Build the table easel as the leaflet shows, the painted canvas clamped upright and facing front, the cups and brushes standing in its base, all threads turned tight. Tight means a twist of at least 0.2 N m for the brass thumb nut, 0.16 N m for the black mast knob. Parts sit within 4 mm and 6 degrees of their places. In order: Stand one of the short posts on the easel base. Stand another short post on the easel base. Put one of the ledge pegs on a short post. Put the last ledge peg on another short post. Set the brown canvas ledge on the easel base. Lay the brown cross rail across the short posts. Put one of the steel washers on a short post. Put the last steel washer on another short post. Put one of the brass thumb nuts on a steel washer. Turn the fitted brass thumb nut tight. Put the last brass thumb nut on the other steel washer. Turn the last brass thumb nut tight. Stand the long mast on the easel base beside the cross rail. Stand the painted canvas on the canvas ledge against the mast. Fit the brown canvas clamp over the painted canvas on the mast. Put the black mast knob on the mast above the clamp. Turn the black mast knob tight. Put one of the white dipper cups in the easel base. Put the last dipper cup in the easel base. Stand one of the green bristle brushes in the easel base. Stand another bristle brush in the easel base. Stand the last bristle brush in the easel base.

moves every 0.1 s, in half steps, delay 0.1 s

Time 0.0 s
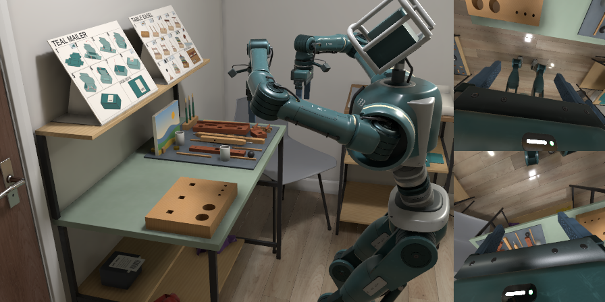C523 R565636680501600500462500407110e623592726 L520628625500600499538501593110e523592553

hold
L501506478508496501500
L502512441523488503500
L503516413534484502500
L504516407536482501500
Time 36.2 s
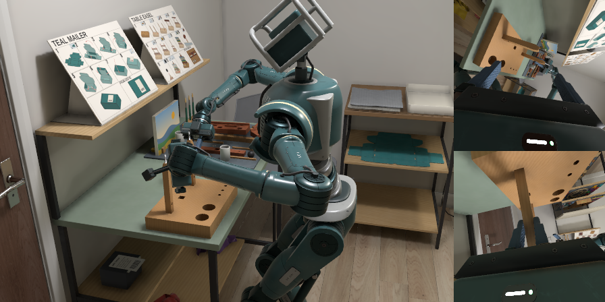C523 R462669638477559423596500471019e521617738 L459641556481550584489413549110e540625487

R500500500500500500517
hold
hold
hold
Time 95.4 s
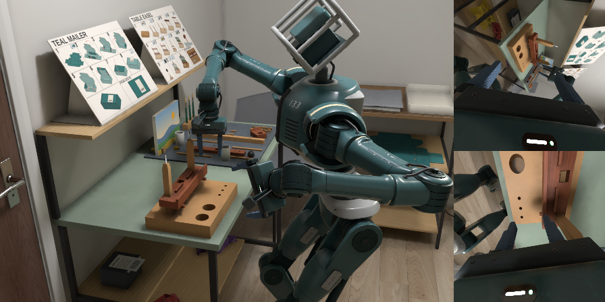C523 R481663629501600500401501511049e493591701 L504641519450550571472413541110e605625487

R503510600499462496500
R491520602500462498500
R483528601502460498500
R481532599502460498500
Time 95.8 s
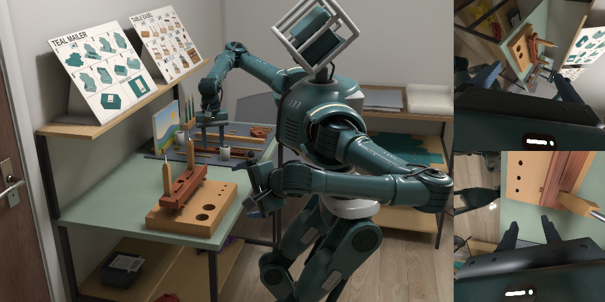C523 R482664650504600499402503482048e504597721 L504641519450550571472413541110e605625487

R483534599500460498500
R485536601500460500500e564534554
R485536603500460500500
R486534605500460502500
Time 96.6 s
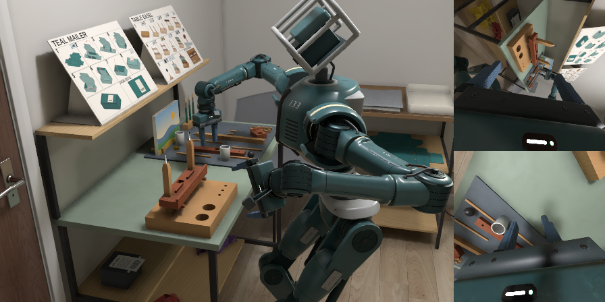C523 R476679693504600500427503431048e531614741 L504641519450550571472413541110e605625487

R500538607501460504500
R508542604501462504500
R515544599501464504500
R521542584500468502500
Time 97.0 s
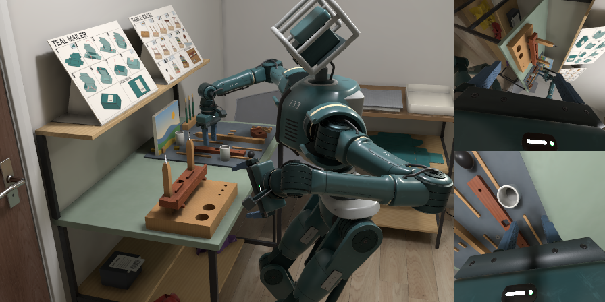C523 R476687716502600500450501413048e544620745 L504641519450550571472413541110e605625487

R523536566500474502500
R518524542500482502500
R511514525500490500500
R504506514500494500500
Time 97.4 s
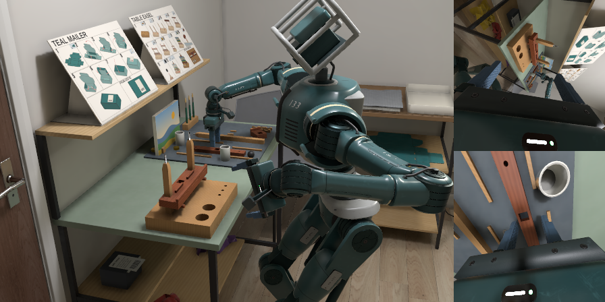C523 R481695730501600500467500405048e552623746 L504641519450550571472413541110e605625487

R501504508
hold
hold
hold
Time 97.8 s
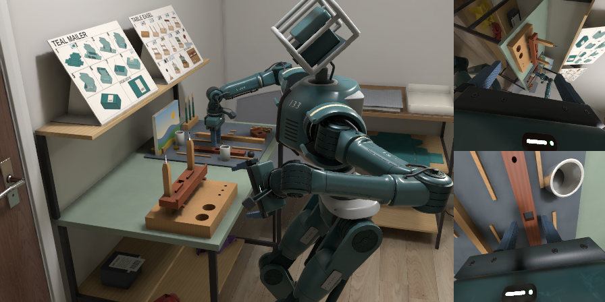C523 R482696732501600500470500405048e553623746 L504641519450550571472413541110e605625487

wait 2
R504516499
R506530499502500498500
R504534499
R502528500
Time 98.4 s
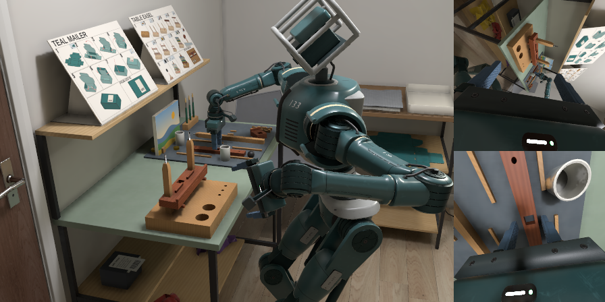C523 R482700732502600500470501405048e553623746 L504641519450550571472413541110e605625487

R502524500
R500522500
R500514500
hold
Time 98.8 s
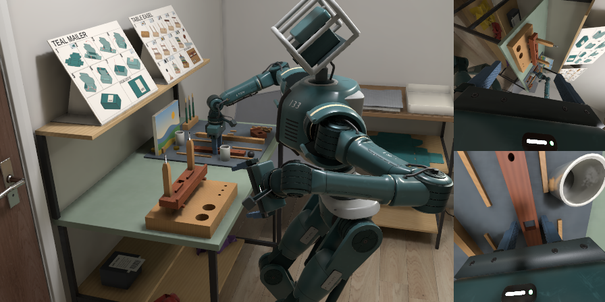C523 R483705732502600500470501405048e551623746 L504641519450550571472413541110e605625487

hold
R500500500500500500460
R500500500500500500460
R500500500500500500460
R500500500500500500466
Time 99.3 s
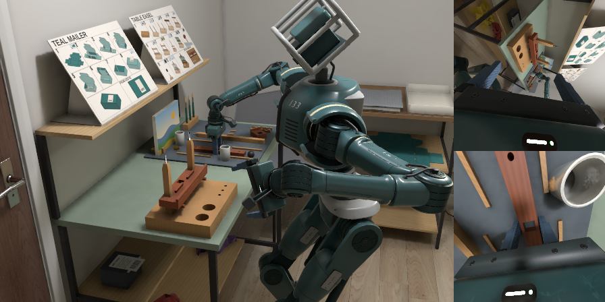C523 R483705732502600500470501405034e550623746 L504641519450550571472413541110e605625487

R500498500
R500492500
R500484498
R500478498
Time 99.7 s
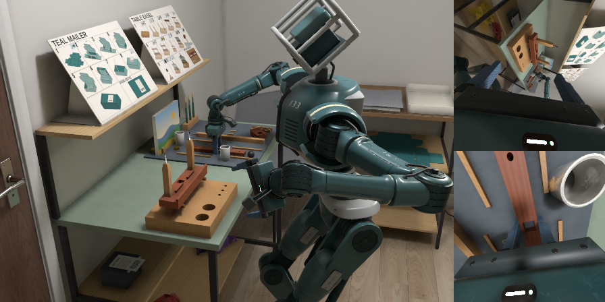C523 R483705732502600500470501405033e551623746 L504641519450550571472413541110e605625487

R500478500
R500484500
R500492500
R500496500
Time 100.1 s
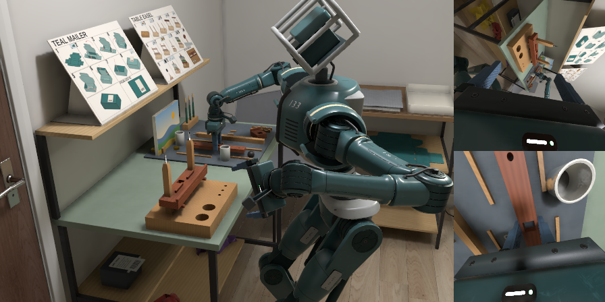C523 R483701732501600500470501405033e552623746 L504641519450550571472413541110e605625487

hold
hold
hold
R491458509500508498500
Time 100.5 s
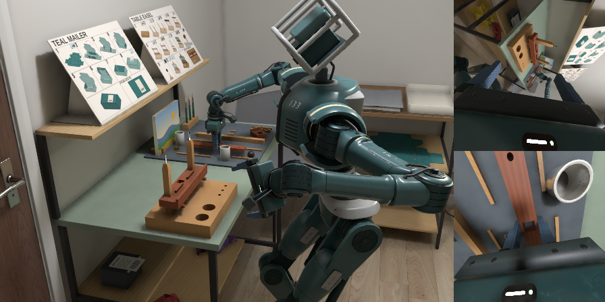C523 R483700732502600500470501405033e552623746 L504641519450550571472413541110e605625487

R481418513499520496500
R466410486497528496500
R454428454498530498500
R444444431500534500500
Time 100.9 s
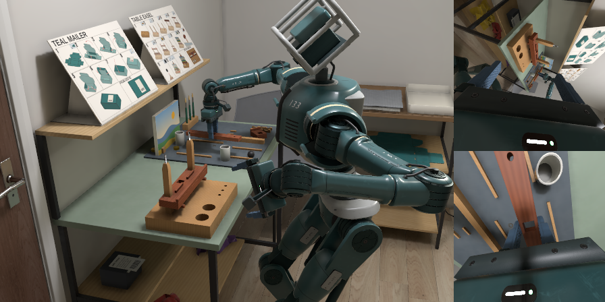C523 R477686731503600499456500410033e550622746 L504641519450550571472413541110e605625487

R441454419500536500500
R440460415498536502500
R442460413498536502500e428466475
R444458415500538502500
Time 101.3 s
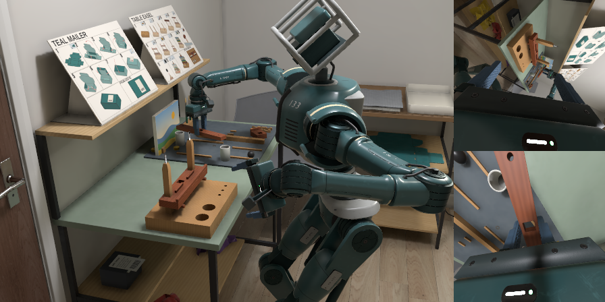C523 R465676714502600498434500425033e536617743 L504641519450550571472413541110e605625487

R444456415500538502500
R448458414498538502500
R450456414499538504500
R452454413501538504500
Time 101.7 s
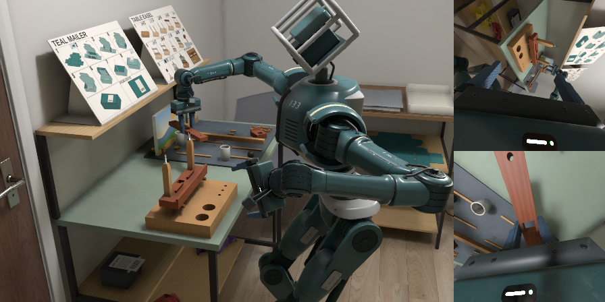C523 R453667696501600498416499446033e520610736 L504641519450550571472413541110e605625487

R454454413501536504500
R458456411501536504500
R466456408499536504500e448462440
R481456404498532502500
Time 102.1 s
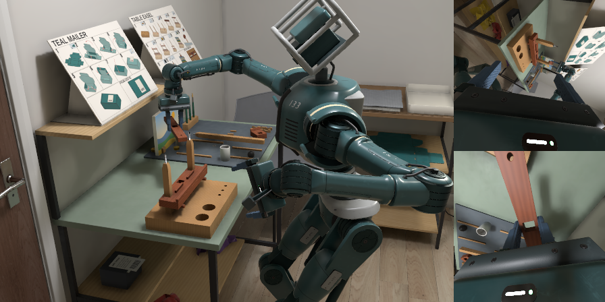C523 R444658677498600499404497471033e507604725 L504641519450550571472413541110e605625487

R495458402498530500500
R507458400500528498500
R513460399500526498500
R517460399498524498500
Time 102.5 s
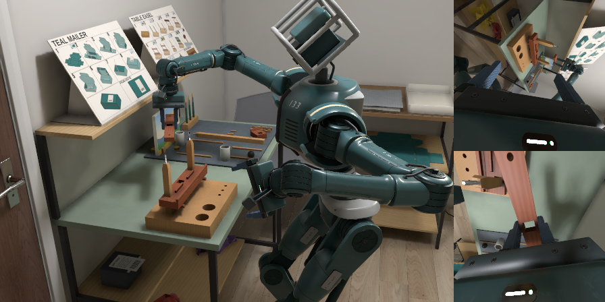C523 R443649656497600499400497492033e498597712 L504641519450550571472413541110e605625487

R517460399498526498500
R523462400500526498500e481466432
R529466399500526498500e485466429
R535474401500526498500e487472431
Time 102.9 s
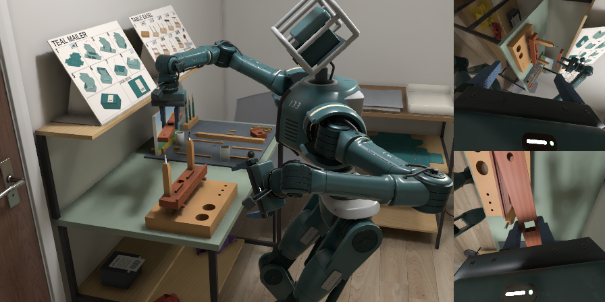C523 R447641635498600500401499511033e492591698 L504641519450550571472413541110e605625487

R536482406500524498500e489478435
R527502432500518498500e492490453
R519518459498512498500e492500471
R510522481
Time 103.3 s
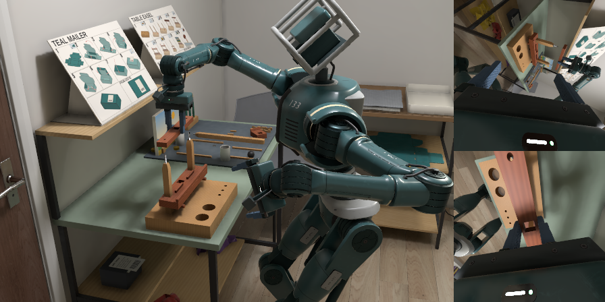C523 R453639618500600500404500527033e489586685 L504641519450550571472413541110e605625487

R505514489500502500500
R501508494500502500500
R501504496
hold
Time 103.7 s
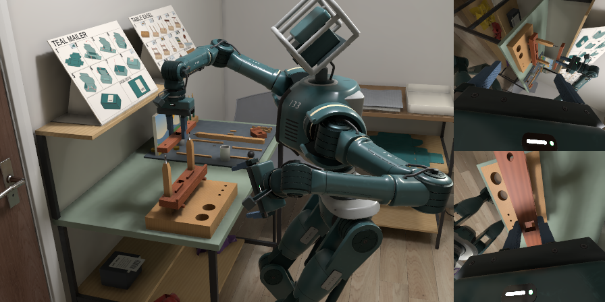C523 R454642615500600499404500529033e489587683 L504641519450550571472413541110e605625487

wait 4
R498502500
R498506498
R498510498502502500500
R498510498
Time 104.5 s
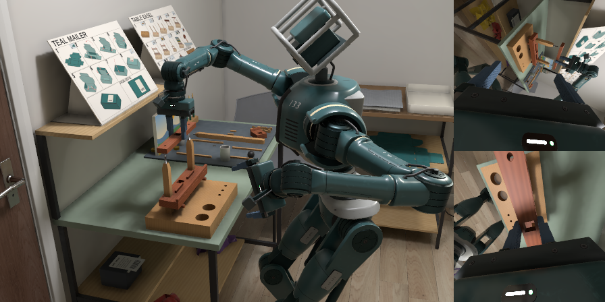C523 R454643615500600499404500529033e488587683 L504641519450550571472413541110e605625487

R500510498
R500510500
R500510500
R500510500
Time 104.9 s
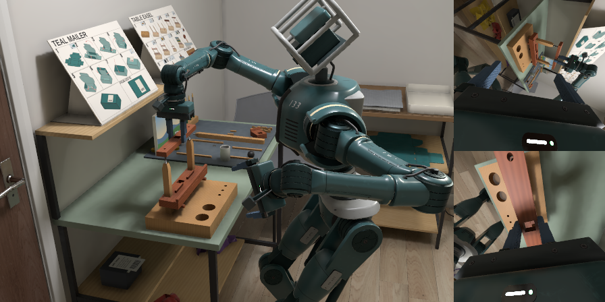C523 R454645615500600500405500530033e488588682 L504641519450550571472413541110e605625487

R500510500
R498510500
R498510500
R500510500
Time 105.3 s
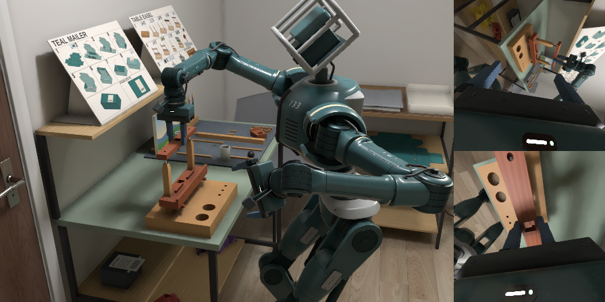C523 R454647615500600500405500530033e487589683 L504641519450550571472413541110e605625487

R500510500
R500510500
R500510500
R500510500
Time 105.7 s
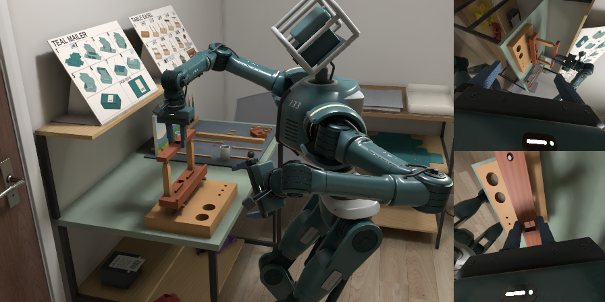C523 R454649615500600500405500530033e487590683 L504641519450550571472413541110e605625487

R500510500
R500510500
R498510500
R498510500
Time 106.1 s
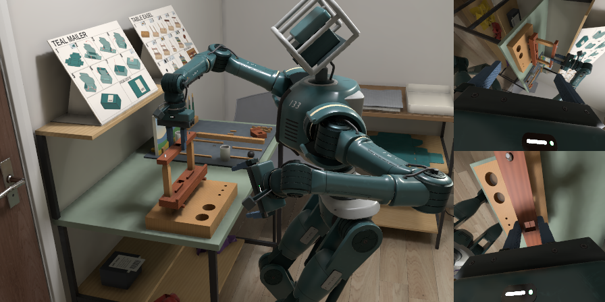C523 R454652615500600500405500530033e487591683 L504641519450550571472413541110e605625487

R500508500
hold
hold
R498500500
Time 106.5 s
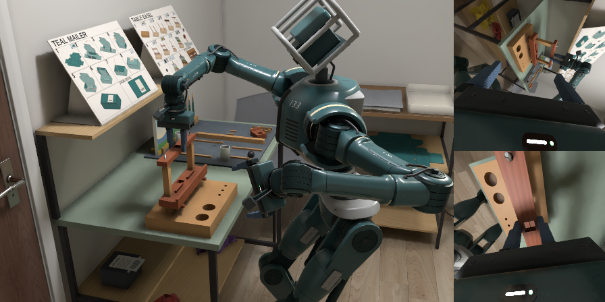C523 R454653615500600500405500530033e486592683 L504641519450550571472413541110e605625487

hold
R500500500
hold
hold
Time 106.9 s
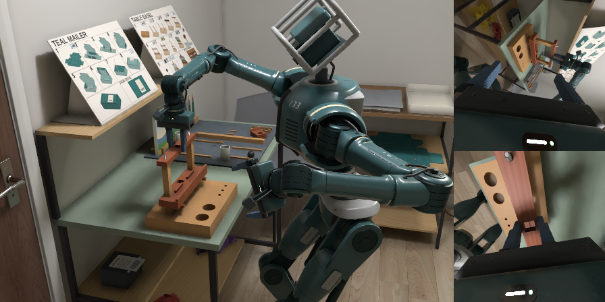C523 R454653615500600500405500530033e486592683 L504641519450550571472413541110e605625487

hold
R500500502500500500515
hold
hold
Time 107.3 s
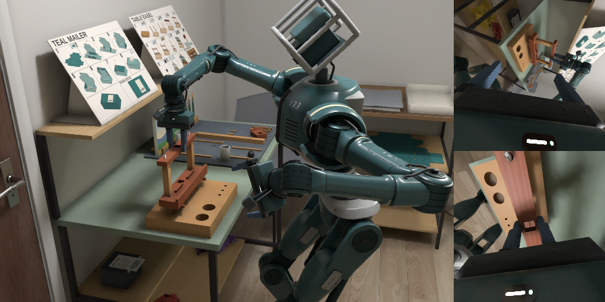C523 R454653615500600500405500530038e486592683 L504641519450550571472413541110e605625487

hold
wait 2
R500492500
R500478500
R500466500
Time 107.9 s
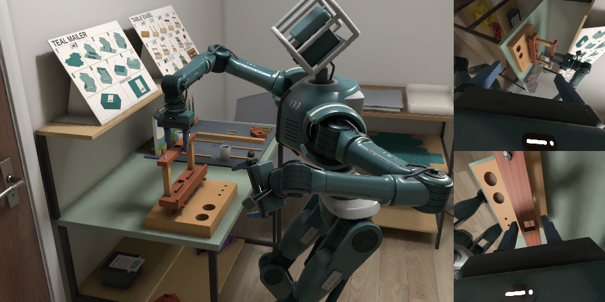C523 R454652615500600500405500530048e487591683 L504641519450550571472413541110e605625487

R500462500
R500470500
R500484498
hold
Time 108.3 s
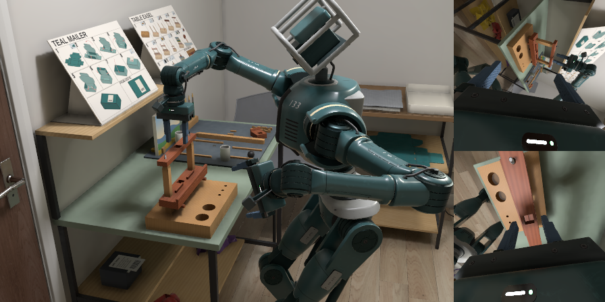C523 R454645615500600500405500530048e488589683 L504641519450550571472413541110e605625487

hold
hold
R490488544500490500482
R477476586498480498500
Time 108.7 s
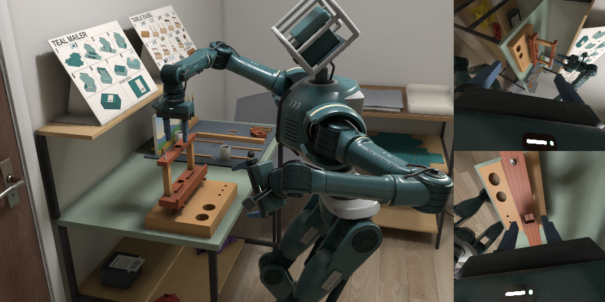C523 R454645616500600500404500529048e488588682 L504641519450550571472413541110e605625487

R470482609496476499500
R472500609498476500500
R478516608500476500500e526518575
R486528607500474498500e530522575
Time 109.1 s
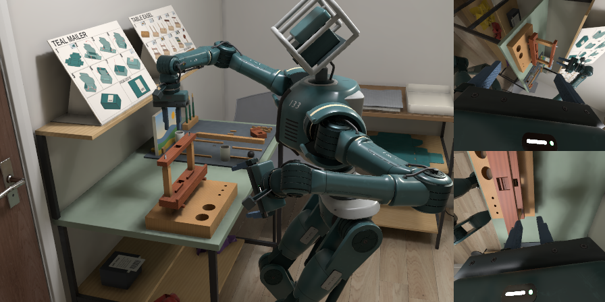C523 R448642638501600498401501512030e491591698 L504641519450550571472413541110e605625487

R496540605498474498500
R505548602498474498500
R511550599500474498500
R513550599500476498500
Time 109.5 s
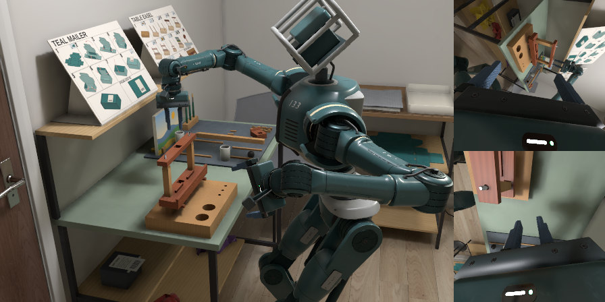C523 R448651660502600497400502493030e498597714 L504641519450550571472413541110e605625487

R515550599500476498500
R517550601498476500500e552530558
R521550598498474500500e555528553
R523550598500476500500e555530547
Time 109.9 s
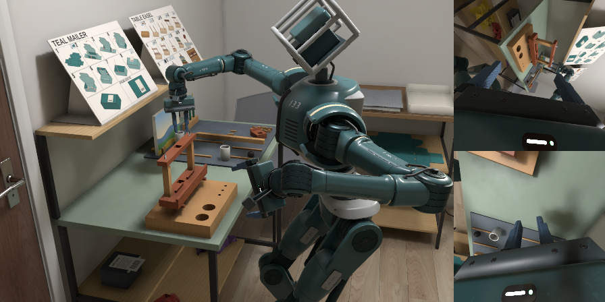C523 R451662681504600496403503475030e508605727 L504641519450550571472413541110e605625487

R525552598500476500500e556530543
R527550597500476500500
R529550597500476500500
R531550597502476502500
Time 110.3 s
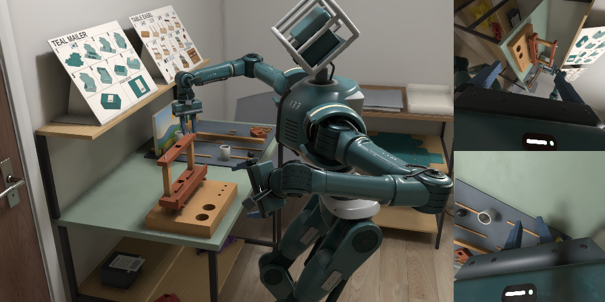C523 R457672702505600496409502458030e521611736 L504641519450550571472413541110e605625487

R533548597502476502500
R537548596500476502500
R539548596501476504500
R541546594503476504500
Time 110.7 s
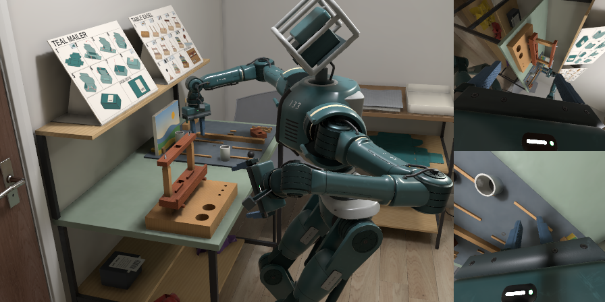C523 R465683722504600497418501442030e533617742 L504641519450550571472413541110e605625487

R543546593504478503500
R542544591504478503500
R541540581502480502500
R535532568502482502500
